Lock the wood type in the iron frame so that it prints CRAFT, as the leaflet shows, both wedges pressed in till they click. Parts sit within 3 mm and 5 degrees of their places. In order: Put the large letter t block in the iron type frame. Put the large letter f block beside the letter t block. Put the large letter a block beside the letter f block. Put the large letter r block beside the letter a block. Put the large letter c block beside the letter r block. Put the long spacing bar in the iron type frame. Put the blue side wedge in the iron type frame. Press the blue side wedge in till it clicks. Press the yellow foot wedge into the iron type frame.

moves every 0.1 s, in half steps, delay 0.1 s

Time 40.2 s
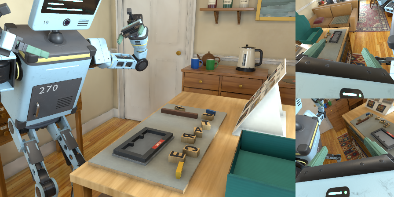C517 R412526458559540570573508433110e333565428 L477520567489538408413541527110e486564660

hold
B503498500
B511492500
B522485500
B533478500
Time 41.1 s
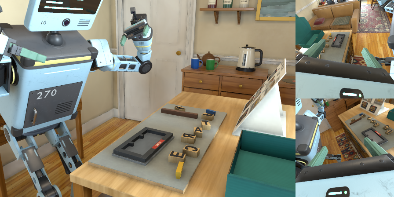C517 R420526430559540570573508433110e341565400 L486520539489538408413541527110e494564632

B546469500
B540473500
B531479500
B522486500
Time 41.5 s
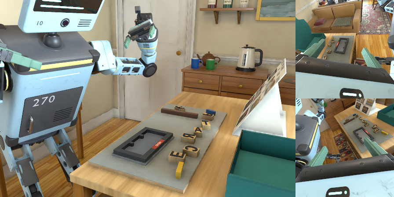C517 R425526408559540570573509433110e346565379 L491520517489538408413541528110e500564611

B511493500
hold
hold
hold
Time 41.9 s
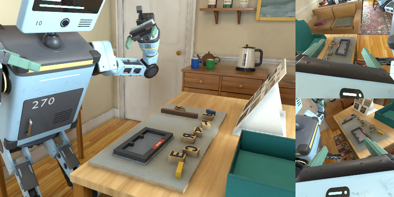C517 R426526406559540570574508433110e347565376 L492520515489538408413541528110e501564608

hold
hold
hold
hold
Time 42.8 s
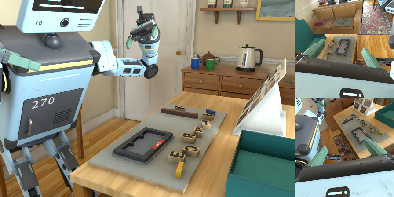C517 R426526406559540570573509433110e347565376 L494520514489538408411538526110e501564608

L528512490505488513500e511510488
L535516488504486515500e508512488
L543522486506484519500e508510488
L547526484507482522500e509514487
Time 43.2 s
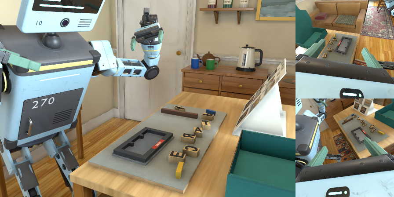C517 R426526406559540570573508433110e347565376 L502524512494541409405526518110e503566605

L551530482507478525500e512512479
L555536480511476527500e513510477
L558542477512474528500e514512480
L560546473512472528500e515510474
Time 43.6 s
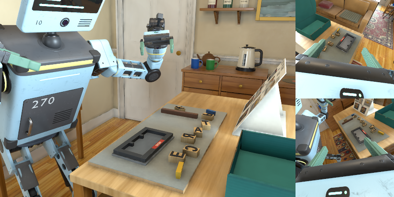C517 R426526406559540570573508433110e347565376 L514532507501548412400505502110e505568601

L558552472515470527500e517510473
L559556470517468529500e518508471
L558560469517466529500e518508471
L556562468518464527500e518506466
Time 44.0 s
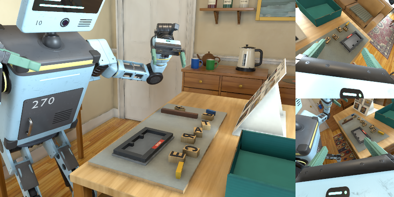C517 R426526406559540570573509433110e347565376 L527544501509559420404484478110e509570594

L554564467519462525500e518504466
L552566468520462521500
L549566471519460518500
L547562474519460515500e517498465
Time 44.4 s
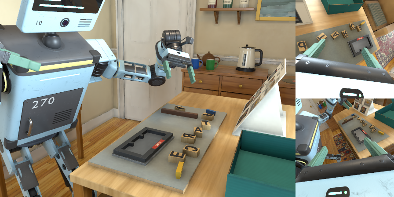C517 R426526406559540570573509433110e347565376 L538559494519572433418474448110e513571586

L543562476521460512500e518492464
L541556480519460508500e516492463
L538552480517460504500e515492464
L537546485517460500500e515488464
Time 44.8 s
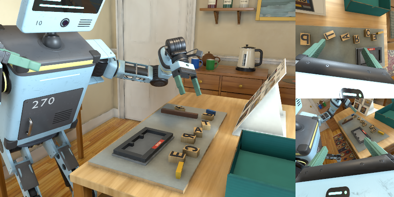C517 R426526406559540570573508433110e347565376 L548572489531582452440478423110e517569578

L534540489517462497500e513486467
L532534493513464495500e510486471
L531528494513466492500e510486471
L529522496511468491500e509486472
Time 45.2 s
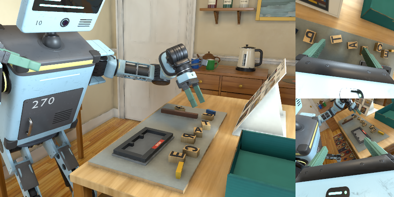C517 R426526406559540570573509433110e347565376 L555580487544585472463489408110e519566570

L527516497508472488500e507488476
L524512500506476487500e506488477
L520508502506478487500e505488482
L518504503505482489500e504488483
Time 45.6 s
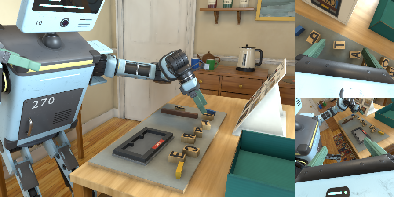C517 R426526406559540570573509433110e347565376 L561582487556582487482497402110e521564566

L514502500504484491500e504490488
L512502501503488492500e504490488
L507502500502492494500
L504500501501496496500
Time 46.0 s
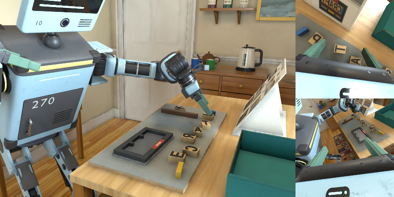C517 R426526406559540570573509433110e347565376 L563583487561579494491500400110e521562563

hold
hold
L499516504500500500460
L500532507500498500460
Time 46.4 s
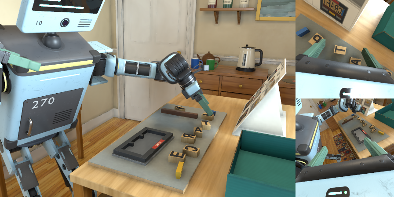C517 R426526406559540570573508433110e347565376 L563584487562578495492500400102e521562563

L500538507500498500462
L499534504
L498536506
L500534507
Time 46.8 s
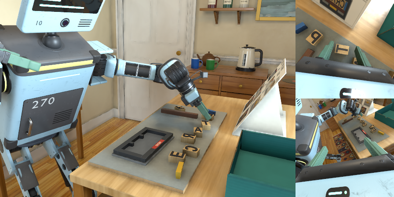C517 R426526406559540570573509433110e347565376 L563592489562578495493500400064e520566566

L501530506502498501500
L501526503
L500520500
L500514500
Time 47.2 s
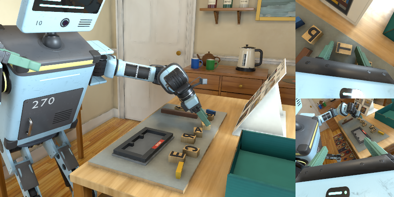C517 R426526406559540570573509433110e347565376 L563598490562578497494501400064e520568566

hold
hold
L500500500500500500472
hold
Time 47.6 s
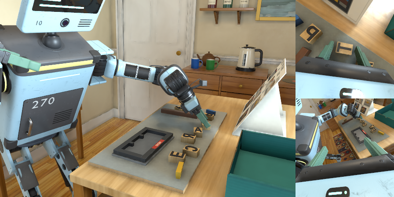C517 R426526406559540570573509433110e347565376 L563599490562578497494501400063e520568566

hold
hold
hold
hold
L500488500
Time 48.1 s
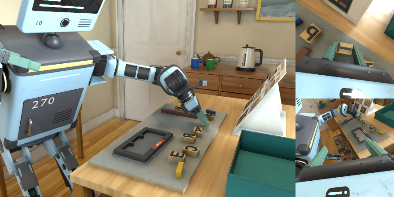C517 R426526406559540570573509433110e347565376 L563599490562578497494501400047e520568566

L500474500
L497462498500504500500
L492458494500508500500
L484456489500520500500
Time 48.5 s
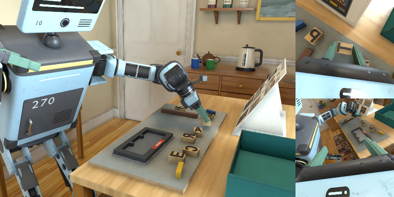C517 R426526406559540570573509433110e347565376 L563591489562578495491501400047e520566566

L473460483500532500500
L461468476499546502500e497480532
L451476469499556502500
L447486468500560500500
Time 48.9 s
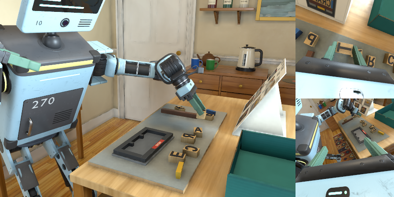C517 R426526406559540570573508433110e347565376 L554584484557578475459500409047e520562571

L447496468499562502500
L445502467499562502500
L444502469499562502500
L446500470500562500500
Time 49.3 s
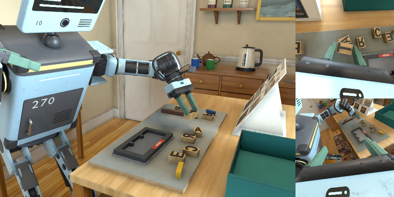C517 R426526406559540570573509433110e347565376 L542583477539578452422500437047e519562577

L446502470500560500500
L444504469499560502500
L444502469499562502500
L444502469500562500500
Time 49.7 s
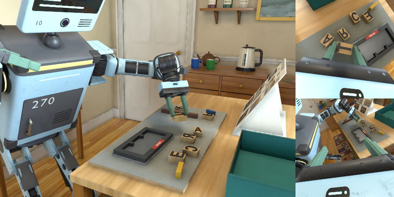C517 R426526406559540570573509433110e347565376 L530584470514578439402500479047e518563577

L444504471502562501500e507502476
L444506471502562501500
L446506473499560502500
L451510476499554502500
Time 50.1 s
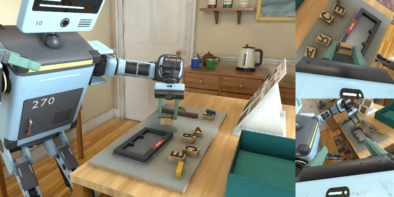C517 R426526406559540570573509433110e347565376 L518585464484578440403500525047e520565570

L459510482500544500500
L472512488500530500500
L484512491500520500500
L492508497
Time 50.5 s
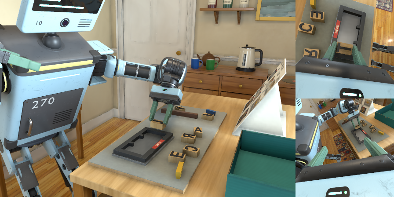C517 R426526406559540570573508433110e347565376 L511587461470578445412500548047e520567563

hold
L500500500
hold
L501504498
L503518495498498499500
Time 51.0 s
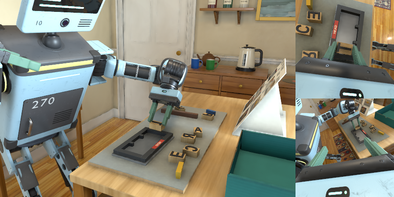C517 R426526406559540570573508433110e347565376 L511588460470578446413500549047e520568563

L505532493497494501500
L503532495
L503524499
L504516501
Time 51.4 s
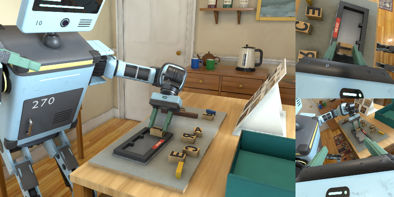C517 R426526406559540570573509433110e347565376 L512594459471578444412500547047e520570564

L506512502
L505508503
L503506502
hold
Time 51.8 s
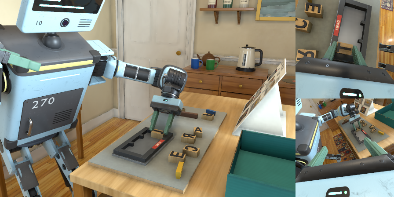C517 R426526406559540570573509433110e347565376 L513596460471578444411500547047e519571565

L500502500500500500510
L500502500
hold
hold
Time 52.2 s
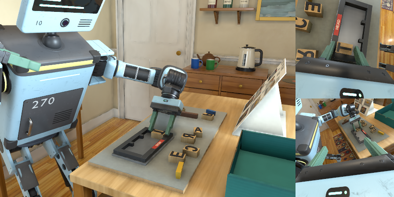C517 R426526406559540570573509433110e347565376 L513597460471578444412500547057e519571565

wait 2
L500488500
L500476500500500500507
L501464503501496498500
L504456508501492498500
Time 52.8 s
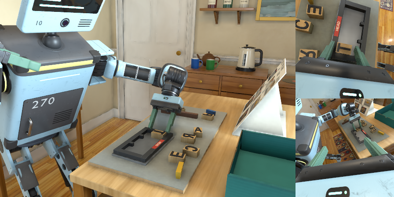C517 R426526406559540570573509433110e347565376 L513592460472578444411500546064e520569564

L511456520500480500500
L513462534500468500500
L520474548500456500500
L525486559500446500500e484472576
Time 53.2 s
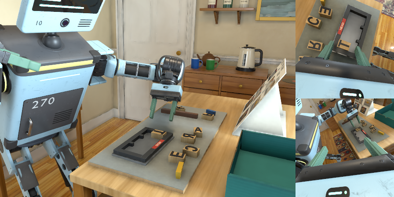C517 R426526406559540570573509433110e347565376 L516584467486578439403501524064e519565573

L527496563502440501500e479472576
L527500563503440499500
L529502564503440499500
L528502565502440501500
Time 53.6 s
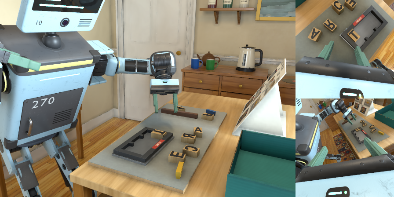C517 R426526406559540570573508433110e347565376 L522583481514579440402501479064e514559588

L528500565500440500500
L528500565500440500500
L528500565502440501500
L528502565502440501500
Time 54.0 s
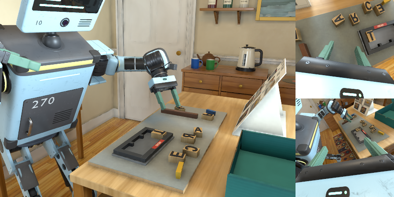C517 R426526406559540570573508433110e347565376 L528584496538579452422500438064e510556597

L527502567502440501500
L527502567502440501500
L526502569502438501500
L526504569502440501500
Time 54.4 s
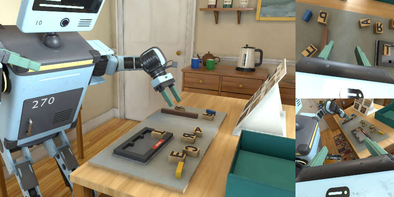C517 R426526406559540570573509433110e347565376 L534584511555580474457500410064e508555600

L526506569502440501500
L524506568502440501500
L524508568502440501500
L523510565502440501500e503496499
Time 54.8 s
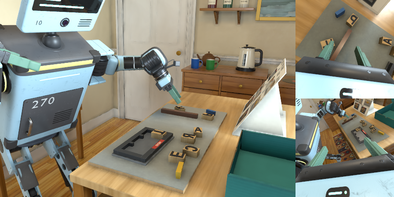C517 R426526406559540570573508433110e347565376 L539585526559580501501500400064e508556600

L520512560500446500500
L516512550500456500500
L512516535502470501500
L507516522502482501500
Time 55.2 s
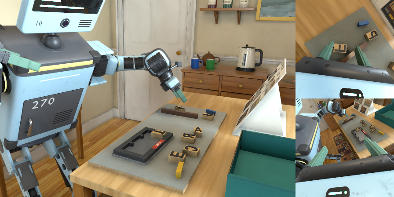C517 R426526406559540570573509433110e348565376 L543588536555581520535500406064e508555601

L503510509500492500500
hold
hold
L496516499500498500500
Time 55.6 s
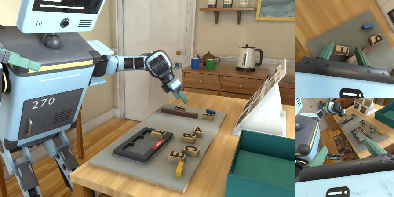C517 R426526406559540570573508433110e348565376 L544590538554581522538500408064e507555601

L491530499500494500500
L491536499
L497532501
L500526500
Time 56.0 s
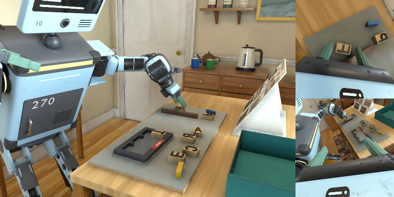C517 R426526406559540570573509433110e348565376 L542597538554581524540500409064e507557601

L500516500
L500508500
hold
hold
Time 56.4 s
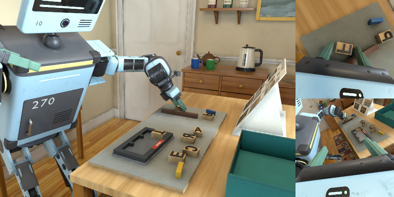C517 R426526406559540570573509433110e348565376 L542599538554581524540500409064e507558601

L500500500498500499472
hold
hold
hold
hold
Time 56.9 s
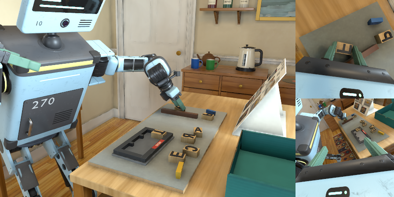C517 R426526406559540570573509433110e348565376 L542599538554581523540499409047e507557601

hold
L500488500
L498474499
L497462493
L495458489502498501500
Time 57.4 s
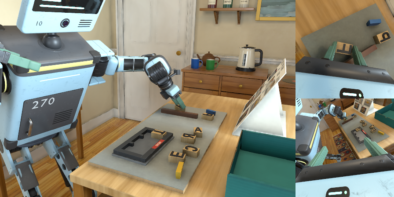C517 R426526406559540570573509433110e348565376 L542595538554581523540499409047e508557601

L494466481502494501500
L491478474500494500500e521496466
L490482472500494500500e522474469
L490480472500494500500e520460470
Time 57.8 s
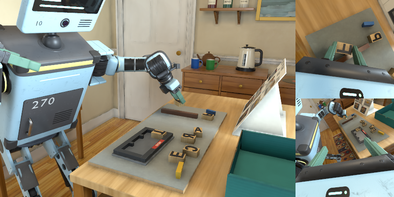C517 R426526406559540570573508433110e347565376 L540588533553581525544499410047e512555594

L488482465500492500500e523450460
L483484454500488500500e527444443
Re497502501 L480484448500488500500e527446433
L477486442500486500500e522450425
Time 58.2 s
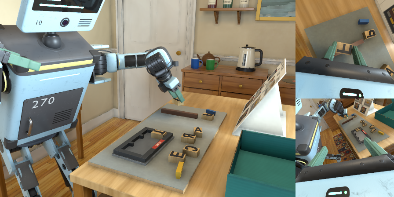C517 R426526406559540570573508433110e347565376 L537585524551581529550500414047e517544582

L471492426500482500500e523450404
L465496410500480500500e519450382
L462500401500478500500e509450370
L460500399500478500500e495442370
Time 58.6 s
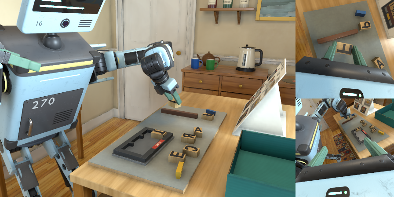C517 R426526406559540570573509433110e348565376 L530583507546581536562500421047e521532558

L461504402500478500500e481442373
L461502402500478500500e467442375
L462502401500478500500e455446379
L462504401498478499500e446460380
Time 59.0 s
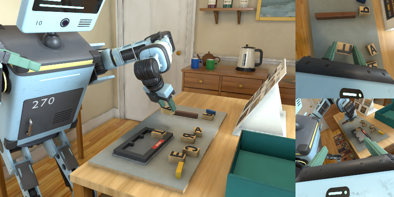C517 R426526406559540570573509433110e347565376 L521584485539581544575501434047e514520530

L462508403498478499500e448486389
L463510406499478502500e445498394
L466512416499482502500e450512410
L471514429498486499500e461526427
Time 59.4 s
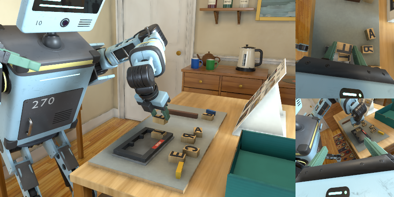C517 R426526406559540570573508433110e347565376 L513586464530581550585501447047e502519507

L481516453498490499500e475526451
L490516472498494499500
L496510488
hold
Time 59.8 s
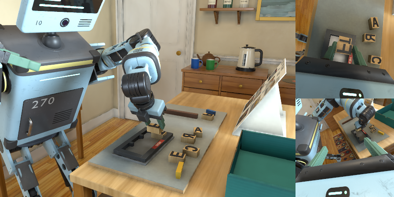C517 R426526406559540570573508433110e347565376 L509589455527581552588500453047e498523500

L500500500500500500500
hold
L500502500
L498506499
L496512499499498502500
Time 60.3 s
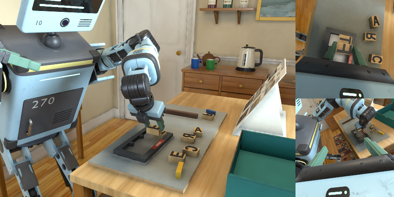C517 R426526406559540570573508433110e347565376 L509589454527581552588500453047e498524499

L497516501
L499518502
L501522503
L502522501
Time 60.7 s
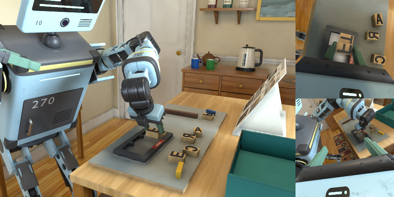C517 R426526406559540570573509433110e347565376 L509593454526581552589500454047e498526499

L504516501
L506510502
L505508503
L502506501
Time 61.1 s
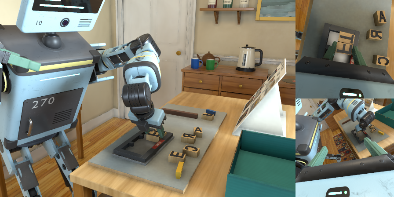C517 R426526406559540570573509433110e347565376 L510596455526581552589500454047e499527499

hold
L500502500500500500510
hold
hold
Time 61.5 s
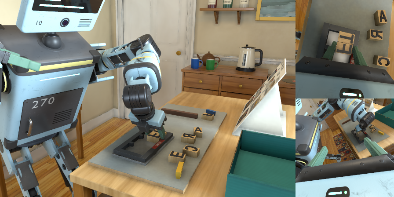C517 R426526406559540570573508433110e347565376 L510597455526582552589500454057e499528499

hold
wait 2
L500488500
L502476501500502500507
L504464501500504500500
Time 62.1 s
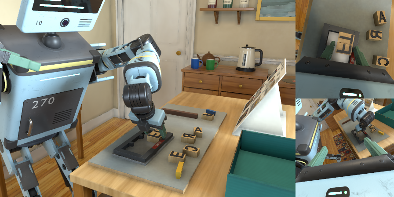C517 R426526406559540570573509433110e347565376 L510595455527581551589500454058e499526500

L508456503500508500500
L522456508503518499500
L537462516503530499500
L555476523501544498500
